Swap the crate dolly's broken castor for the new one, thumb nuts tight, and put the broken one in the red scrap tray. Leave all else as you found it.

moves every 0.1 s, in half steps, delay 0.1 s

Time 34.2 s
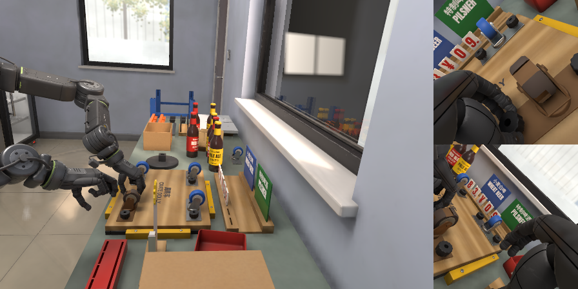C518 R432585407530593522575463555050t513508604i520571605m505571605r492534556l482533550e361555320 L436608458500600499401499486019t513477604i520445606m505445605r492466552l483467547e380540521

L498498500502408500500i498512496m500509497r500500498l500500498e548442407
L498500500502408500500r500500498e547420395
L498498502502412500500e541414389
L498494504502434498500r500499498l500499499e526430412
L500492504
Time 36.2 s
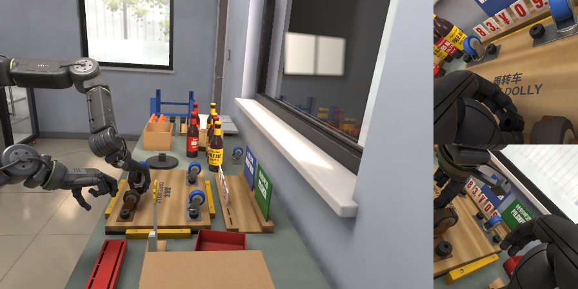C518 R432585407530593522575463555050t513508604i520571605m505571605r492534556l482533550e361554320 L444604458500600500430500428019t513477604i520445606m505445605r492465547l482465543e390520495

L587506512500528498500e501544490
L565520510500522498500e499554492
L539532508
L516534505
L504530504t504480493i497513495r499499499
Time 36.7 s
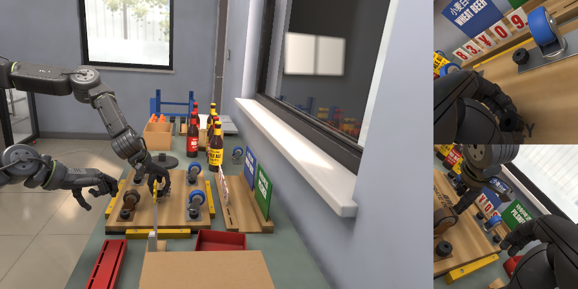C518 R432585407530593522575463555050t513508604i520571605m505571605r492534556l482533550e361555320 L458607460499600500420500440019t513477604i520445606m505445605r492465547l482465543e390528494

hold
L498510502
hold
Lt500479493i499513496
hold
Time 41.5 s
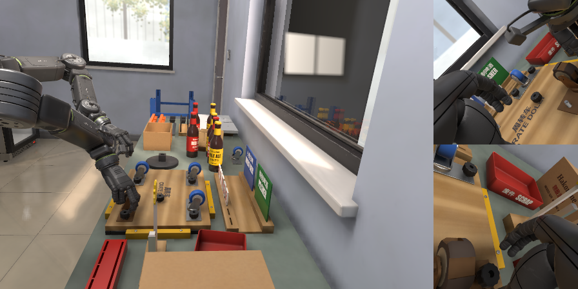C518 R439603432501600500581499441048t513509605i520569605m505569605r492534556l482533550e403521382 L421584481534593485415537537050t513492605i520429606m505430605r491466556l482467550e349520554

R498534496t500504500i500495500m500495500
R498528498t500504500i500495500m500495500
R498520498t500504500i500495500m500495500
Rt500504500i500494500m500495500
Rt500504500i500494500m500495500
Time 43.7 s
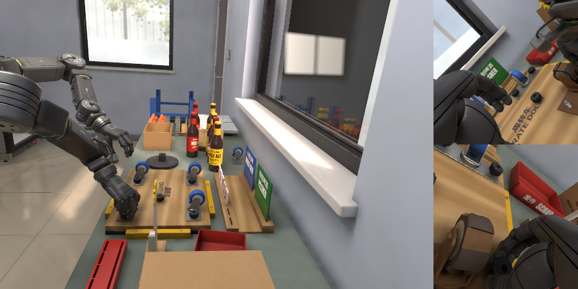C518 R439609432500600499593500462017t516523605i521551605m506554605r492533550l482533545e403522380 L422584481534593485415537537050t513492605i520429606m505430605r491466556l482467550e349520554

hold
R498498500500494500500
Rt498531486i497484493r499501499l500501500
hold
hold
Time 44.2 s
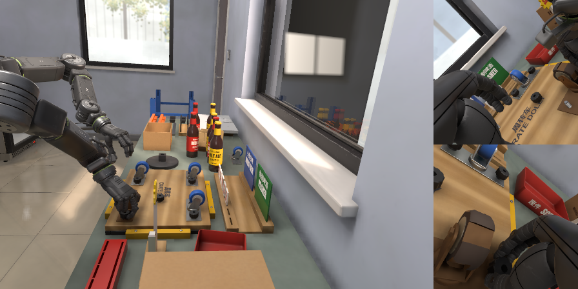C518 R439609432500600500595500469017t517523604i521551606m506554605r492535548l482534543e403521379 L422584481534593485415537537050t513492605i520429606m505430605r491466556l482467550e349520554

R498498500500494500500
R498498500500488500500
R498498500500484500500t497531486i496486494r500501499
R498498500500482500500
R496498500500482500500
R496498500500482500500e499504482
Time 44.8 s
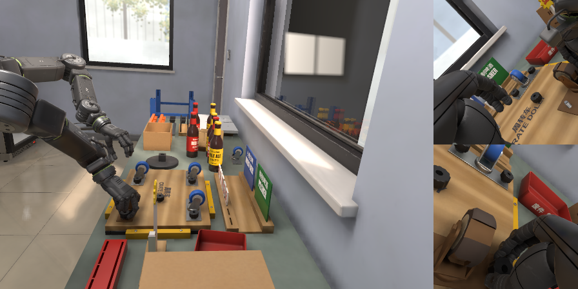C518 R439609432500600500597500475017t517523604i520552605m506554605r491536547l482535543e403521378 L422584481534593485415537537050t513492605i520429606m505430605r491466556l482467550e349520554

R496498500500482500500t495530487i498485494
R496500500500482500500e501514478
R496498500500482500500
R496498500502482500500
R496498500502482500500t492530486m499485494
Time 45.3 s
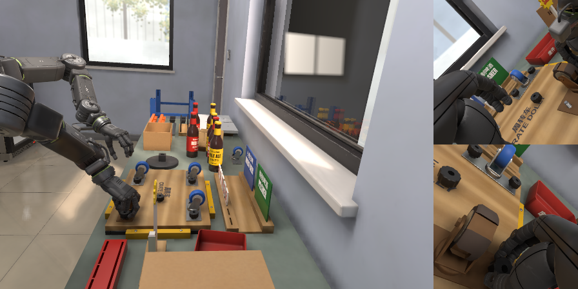C518 R439609432500600499599500487017t518524604i520552605m506554605r491536547l482535543e402522374 L422584481534593485415537537050t513492605i520429606m505430605r491466556l482467550e349520554

R496500500500482500500e497510482
R496500498500482500500
R498498494500482500500t494528487i498489496m498483492e496514476
R497498492500482500500
R497498492500482500500
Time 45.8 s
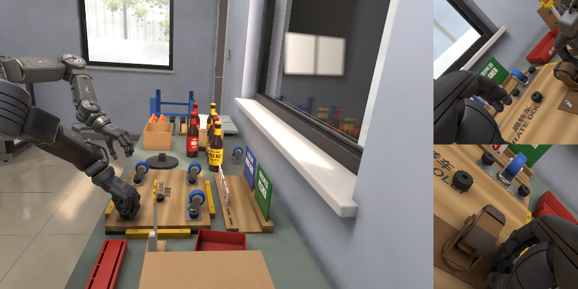C518 R439609433500600500600500499014t516525604i520549604m506555606r491536547l482535543e402523371 L422584482534593485415537537050t513492605i520429606m505430605r491466556l482467550e349520554

R497498492500484500500
R498498494500484500500
R498498494500488500500t493527487m500482491
hold
hold
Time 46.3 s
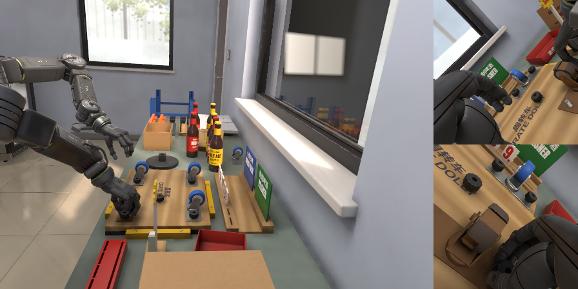C518 R439609433501600500600499510013t516526604i519548604m503555606r491536547l482535543e402524368 L422584481534593485415537537050t513492605i520429606m505430605r491466556l482467550e349520554

Rt492526487i499491496m503481490
hold
hold
Rt495519492i499497499m496486494
Rt498506498i500501500m497495498
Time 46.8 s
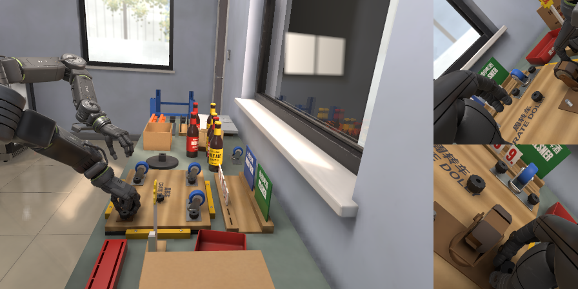C518 R438610434500600500599500511009t514527603i519544602m510554605r491536547l482535543e402524368 L422584482534593485415537537050t513492605i520429606m505430605r491466556l482467550e349520554

Rt501499500i500503501m498501500
Rt501498500i500503501m499501500
Rt500498500i500503501m499501500
Rt499498500i500504501m499502500
Rt499494500i500510500m499505499r500499501l500500501
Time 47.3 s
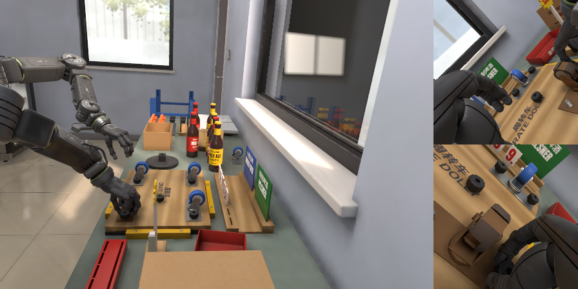C518 R438609433500600500599500512015t515525603i520547604m508557606r491536547l482535543e402524368 L421584481534593485415537537050t513492605i520429606m505430605r491466556l482467550e350520554

R501500492t498487501i501519501m499511499l500499503
Rt497480501i501525500m498513500r500498505
Rt498487500i500516500m498509500r500499504l501498504
Rt499495500i499506500l501499503
Rr500500502l501499503
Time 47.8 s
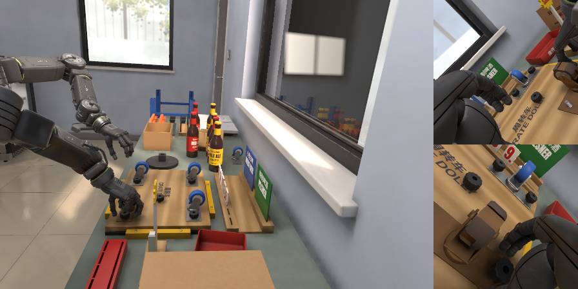C518 R439609432500600500599500511051t513507605i521571605m506570605r492534551l482534546e401524367 L422584481534593485415537537050t513492605i520429606m505430605r491466556l482467550e350520554

R498496498500502500500r500500502
R498480498500512500500
R498462498500528500500r500500502l500500501
R498460498500558500500e504490530
R498470496500586500500r500500502e508492560
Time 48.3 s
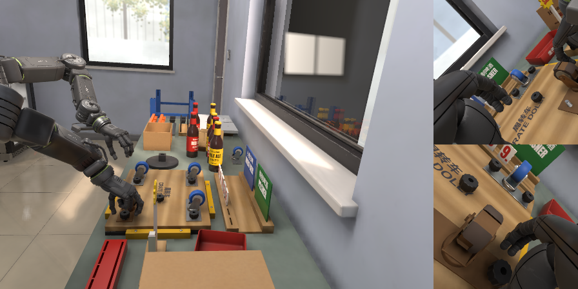C518 R439607432500600500600500505050t513508604i519571605m505571605r492534554l482533549e402523368 L422584481534593485415537537050t513492605i520429606m505430605r491466556l482467550e349520554

R498480496500606500500e508480592
R498484496500608500500e505474602
R498488496498580500500e501478580
R498492496498546498500
hold
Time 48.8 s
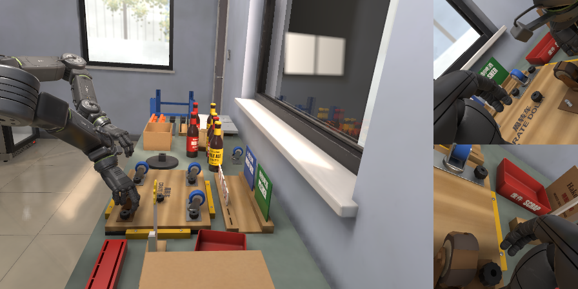C518 R439603432500600500584500446050t513508604i519571605m505571605r492534555l482533550e403519382 L422584481534593485415537537050t513492605i520429606m505430605r491466556l482467550e350520554

R498498496500508500500
R498498498
hold
hold
hold
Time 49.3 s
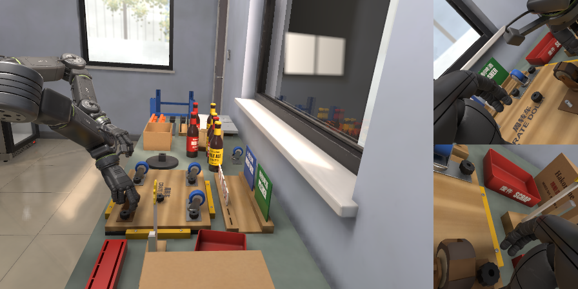C518 R439602432500600500579500439050t513508604i519571605m505571605r492534555l482533550e403518384 L422584481534593485415537537050t513492605i520429606m505430605r491466556l482467550e349520554

hold
hold
R498498496
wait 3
R500510496t500503500i500496500m500497500
R500522494t500505500i500494500m500495500
R500532494t500505500
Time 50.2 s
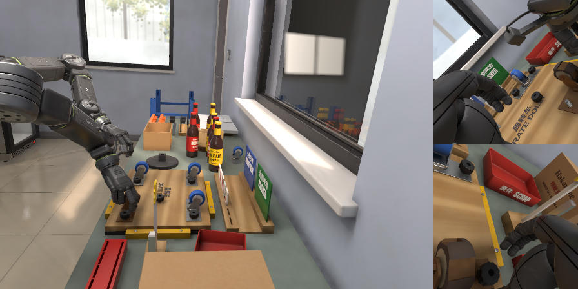C518 R439603431500600500579500439048t513509604i519569605m505570605r492534555l482533550e403518384 L422584481534593485415537537050t513492605i520429606m505430605r491466556l482467550e349520554

R498534496t500505500i500495500m500495500
R498528498t500504500i500496500m500495500
R498520498t500504500i500496500m500495500
Rt500504500i500496500m500495500
Rt500504500i501497500m500495500
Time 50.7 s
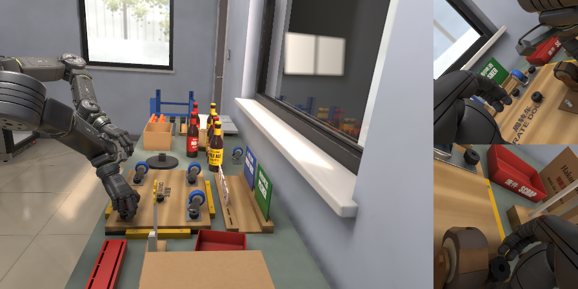C518 R439609431500600500579500439033t513516604i519562605m505562605r492534555l482533550e403522385 L422584481534593485415537537050t513492605i520429606m505430605r491466556l482467550e349520554

Rt500504500i501496500m500495500
Rt500504500m500495500
Rt500504500i500496500m500495500
Rt500504500i500496500m500495500
Rt500499500m500501500
Rm500501500
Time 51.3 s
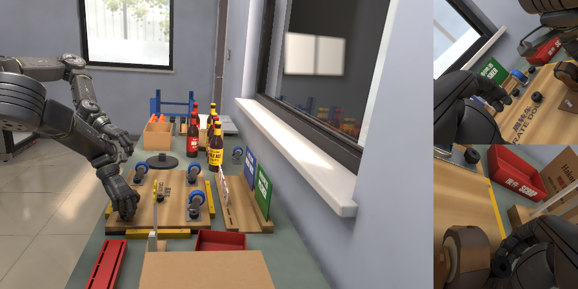C518 R439609431500600500579500439023t513520605i521555605m505556606r492534555l482533550e403523385 L422584481534593485415537537050t513492605i520429606m505430605r491466556l482467550e349520554

Rt501513497i499496499m500494498r500500499
Rt502525492i498491497m499488495r500500497l501500498
Rt501521494m499489496
R500498498500498500500t501521493i498491497
R500498498500486500500t502522493i498490497m500489496r500500498l501500498
R500498500500474500500r500500498e499486488
R500498500500468500500t502522492i499490497r500500498l500500498
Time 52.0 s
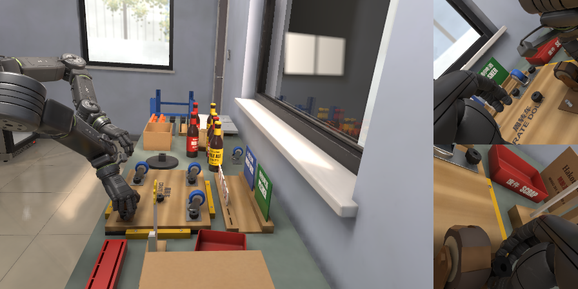C518 R439609431500600500580500440019t513522604i519554605m505554605r492534552l483533548e403523385 L422584481534593485415537537050t513492605i520429606m505430605r491466556l482467550e349520554

R500498500500466500500t501524491m500489495r500500498l500500498
R498498500500470500500t501527489i499488496m500488494r500500498
R500498502500474498500t500529487i498486495m500486493r500500498l500501498
R500498502502478500500t499530487r500501498
R500498502502480500500
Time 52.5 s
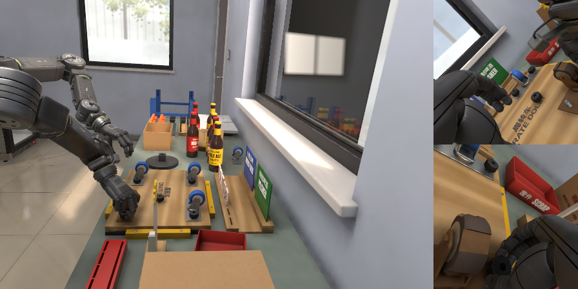C518 R439609431500600499591500458018t516523604i520554605m505553605r492534549l482533545e403520382 L421584481534593485415537537050t513492605i520429606m505430605r491466556l482467550e349520554

Rt497530487l500501499e501506486
hold
Rt496530487r500501499
hold
hold
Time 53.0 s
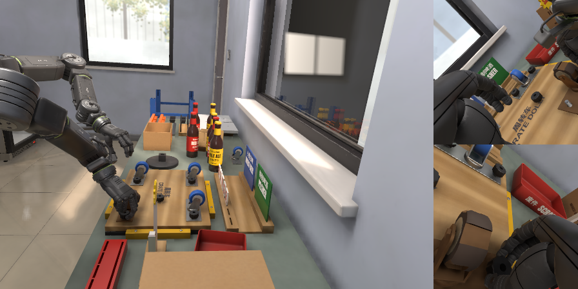C518 R439609431500600500594500465018t517523604i519554605m505553605r492535548l482534543e403521379 L422584481534593485415537537050t513492605i520429606m505430605r491466556l482467550e350519554

hold
R498498502500492500500t495530487r499501499l500501499
R498498502500488500500
R498498502500484500500
R498498502500482500500t493530487
R498498502500482500500
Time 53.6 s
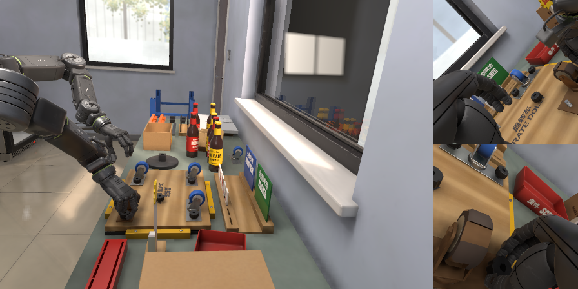C518 R439609431500600500595500470018t517523604i518554605m505553605r491536547l482535542e403520378 L422584481534593485415537537050t513492605i520429606m505430605r491466556l482467550e350519554

R498498502500482500500
R498498502502480500500
R498498500502480500500t492530486i499486495e499502480
R498498500502480500500e498508476
R498498500500482500500
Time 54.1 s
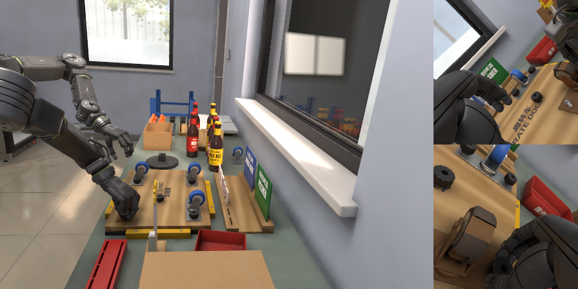C518 R439609431500600500598500481018t517523604i519554605m505554605r491536547l482535542e403520376 L422584481534593485415537537050t513492605i520429606m505430605r491466556l482467550e350519554

R498498500500482500500t490529486i499488495m500485493e496518476
R498498500500482500500
R498498498500482500500e496516472
R498498498502482500500
R498498498502480500500t491529487i499490497
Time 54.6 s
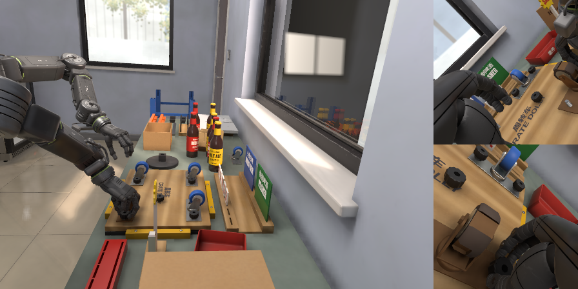C518 R439609432500600499600500492017t515524604i520553604m504554605r491536547l482535542e402522372 L422584481534593485415537537050t513492605i520429606m505430605r491466556l482467550e350519554

R498498498500480500500
R498498496500482500500
R500498494500482500500i498493498m500482492
R499498492500484500500t502528488
R499498492500484500500
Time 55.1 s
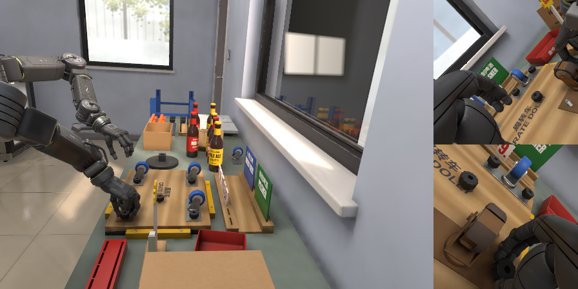C518 R438609433500600500600500505016t504524603i521550604m506557605r491536547l482535542e402523369 L421584482534593485415537537050t513492605i520429606m505430605r491466556l482467550e350519554

Rt507528489
R501498492500494500500
Rt508528489m496481491
hold
Rt509529488
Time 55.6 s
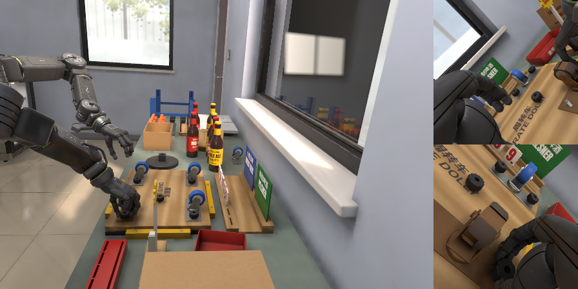C518 R438609433500600500599500513017t505524603i521550604m508556605r491536547l482535542e401523367 L421584481534593485415537537050t513492605i520429606m505430605r491466556l482467550e350519554

hold
Rt504523492i499495498m500485494
Rt499508498i500498499m500495498
Rt497500500i500499500m500501500
Rt497499499i500501500m500502500
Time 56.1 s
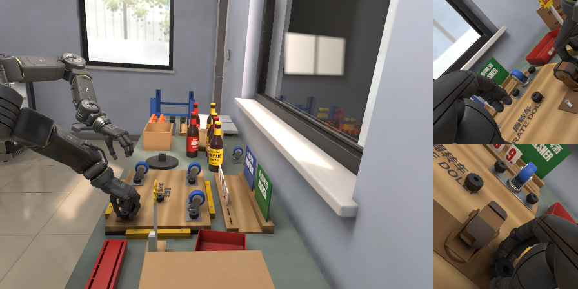C518 R438609432500600500599500513019t510522604i521552604m505556605r491536547l482535542e401523367 L422584481534593485415537537050t513492605i520429606m505430605r491466556l482467550e350519554

Rt498499499i500502500m500502500
Rt498499499i500502500m500503500
Rt500495500i499506500m500505500r500499501l500499501
Rt502493500i500510500m500506500l501498502
Rt504494501i499510501m500504500r500500504l500499503
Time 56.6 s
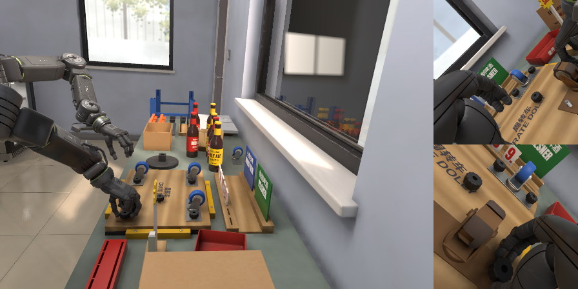C518 R439609432500600500599500513028t508518604i521556605m505561605r491536547l481535543e401522367 L422584481534593485415537537050t513492605i520429606m505430605r491466556l482467550e350519554

Rt504498501i499506501r500499504l501499505
Rr500499506
Rl500500503
Ri500499500r500500503l500500501
R510500497r500500502l500500501
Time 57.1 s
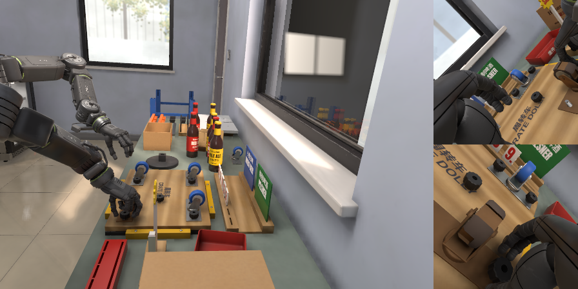C518 R439609432500600500599500513037t512515605i520564605m505564605r491534554l482534548e401522367 L422584481534593485415537537050t513492605i520429606m505430605r491466556l482467550e350519554

R520502497l501499502
R525502488l500500501
R523500482l500500501e497512486
R525498478e495516478
R529500482t499507499e495518482
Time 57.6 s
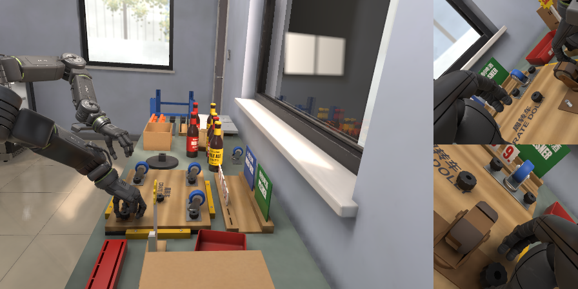C518 R442609430500600500599500513042t514509605i520563605m505564605r491534555l482533550e401523367 L421584481534593485415537537050t513492605i520429606m505430605r491466556l482467550e350519554

R532500492t499509499
R530500504t500512499
R523498519t503513499
R516496527t505512499
R502496532t507509500
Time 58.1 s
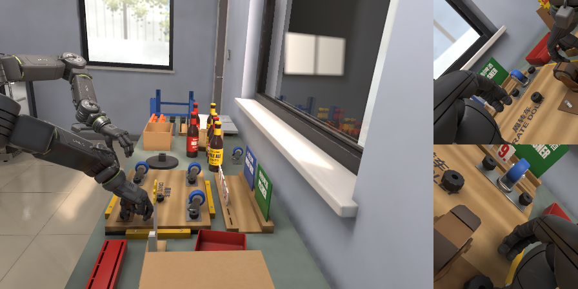C518 R448610430500600500599500513035t507516604i520563605m505564605r491534555l482533550e401526366 L422584481534593485415537537050t513492605i520429606m505430605r491466556l482467550e350519553

R490498533t508504500
R480500527t508499501
R471500518t507495501
R466500506t505492502
R467500492t501490502
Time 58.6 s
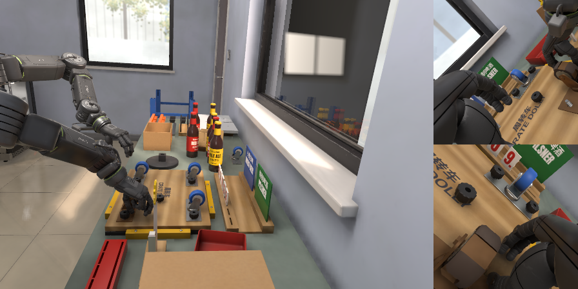C518 R446609435500600500599500513026t517525603i520563605m505564605r491534555l482533550e402526370 L422584481534593485415537537050t513492605i520429606m505430605r491466556l482467550e350519554

R473500480t498490501e497494480
R482500471t496490501e496494476
R494498466t494493500e496492476
R506498468t491495500e497494480
R518498471t490499500
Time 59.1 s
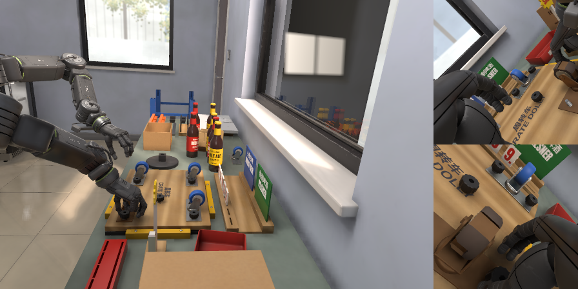C518 R442609432500600500599500512041t520510605i520563605m505564605r491534555l482533550e401526366 L421584481534593485415537537050t513492605i520429606m505430605r491466556l482467550e350519554

R527498478t490503499
R530498492t492507499
R530498504t496510499
R523498519t500509500
R514496525t503508500
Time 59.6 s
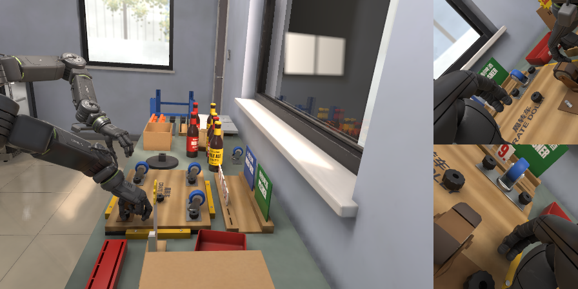C518 R447609429500600500599500512039t506512604i520563605m505564605r491534555l482533550e401525365 L422584481534593485415537537050t513492605i520429606m505430605r491466556l482467550e350519554

R502496530t506506500
R492498531t508505501
R480498527t510501501
R471500520t511496502
R464500506t510492502e500498500
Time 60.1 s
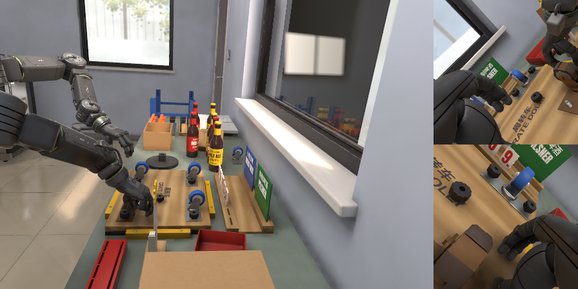C518 R447609434500600500599500513025t509526603i520563605m505564605r491534555l482533550e402526369 L422584481534593485415537537050t513492605i520429606m505430605r491466556l482467550e350519554

R464502494t507488502e500496494
R471500480t502487502
R480500471t498487501
R494498466t496491500
R506500468t493494500
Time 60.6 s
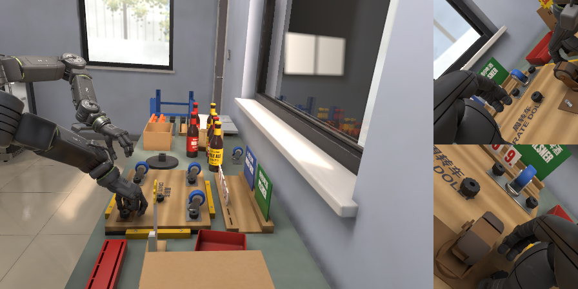C518 R442609433500600500599500513039t521512605i520563605m505564605r491534555l482533550e401525367 L421584481534593485415537537050t513492605i520429606m505430605r491466556l482467550e350520554

R516500473t492499500
R525498480t492503500
R530498492t493507499
R530498504t495511499
R523498517t498513499
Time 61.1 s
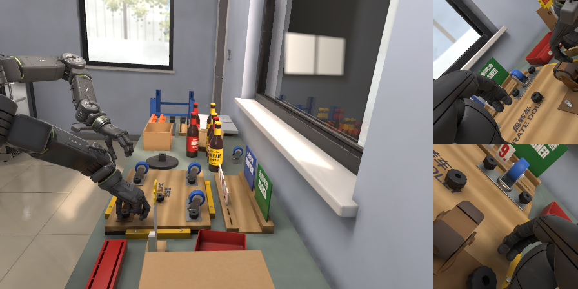C518 R446609429500600500599500512046t510505604i520563605m505564605r491534555l482533550e401525364 L421584481534593485415537537050t513492605i520429606m505430605r491466556l482467550e350520554

R516498527t502513499
R502498532t505511500e506502534
R492498533t508508500
R480498527t510503501
R471500518t510497501
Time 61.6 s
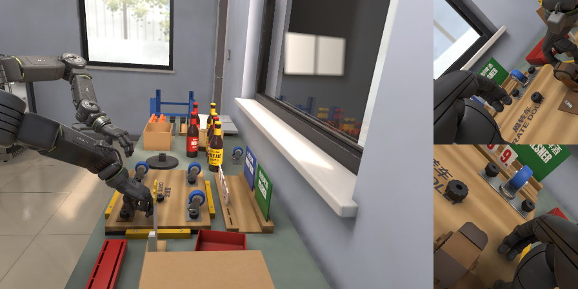C518 R448609433500600500599500513027t507524602i520563605m505564605r491534555l482533550e402526369 L422584481534593485415537537050t513492605i520429606m505430605r491466556l482467550e350519554

R464500506t509493502
R464502494t506489502
R471502482t502486503
R476500473t497486502
R476498475t494488501
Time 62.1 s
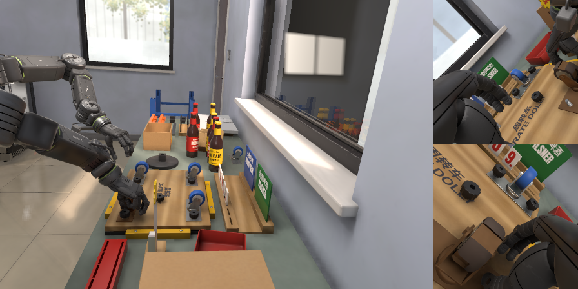C518 R443609434500600500599500513032t521519604i520563605m505564605r491534555l482533550e402526368 L421584481534593485415537537050t513492605i520429606m505430605r491466556l482467550e350519554

R475496482t492492500
R477496489t492496500
Rt496503500
Rt499505500
Rt500505500
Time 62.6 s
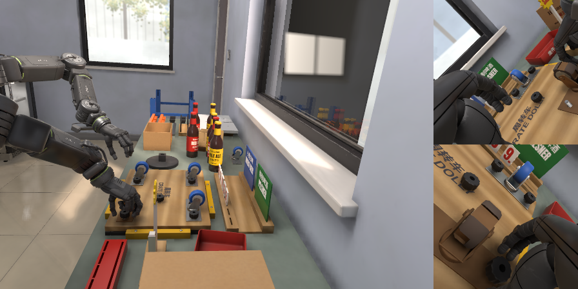C518 R439608431500600500599500512040t512511605i520563605m505564605r491534555l482533550e401525364 L422584481534593485415537537050t513492605i520429606m505430605r491466556l482467550e350519554

Rt500503500
hold
R500500498
R510500499e503494510
R520502501
R524502492
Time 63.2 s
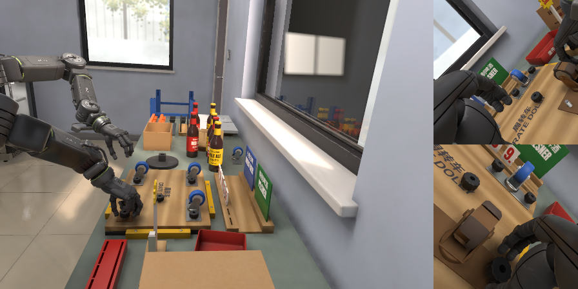C518 R440609431500600500599500513037t512514605i520563605m505564605r491534555l482533550e401525365 L422584481534593485415537537050t513492605i520429606m505430605r491466556l482467550e350519554

R521500485
R523500480t500504499
R529498482
R532498492t499509499
R530498504t500512499
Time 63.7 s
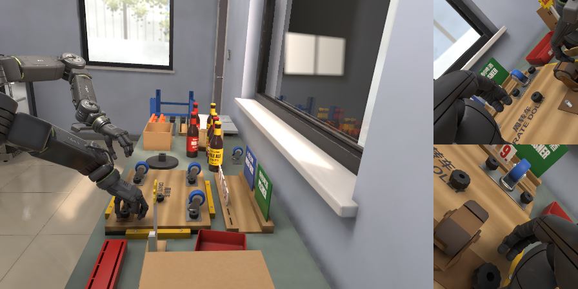C518 R444609429500600500599500513044t511507604i520563605m505564605r491534555l482533550e401525365 L421584481534593485415537537050t513492605i520429606m505430605r491466556l482467550e350519554

R525498518t503513499
R516498527t505512499
R502498532t507509500
R490498533t508504501
R478500525t508499501
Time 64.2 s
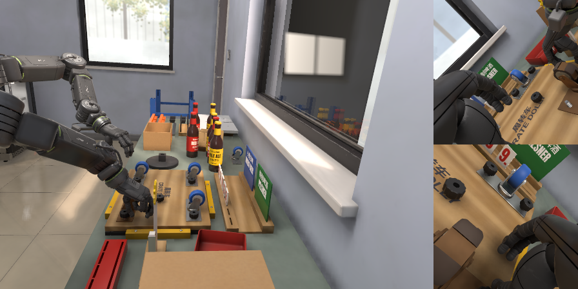C518 R448609432500600500599500513027t509523603i520563605m505564605r491534555l482533550e401525368 L422584481534593485415537537050t513492605i520429606m505430605r491466556l482467550e350519554

R471500518t507495502e501500510
R466500504t505492502e500494500
R465500492t502490502
R473500482t499488501
R480500471t496488501
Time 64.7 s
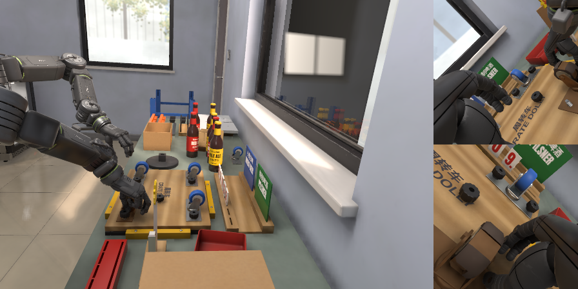C518 R443609435500600500599500513029t520522604i520563605m505564605r491534555l482533550e402525369 L422584481534593485415537537050t513492605i520429606m505430605r491466556l482467550e350519554

R492500466t494490500
R504500466t492494500
R516500471t490498499
R527498478t490502499
R530498492t492506499
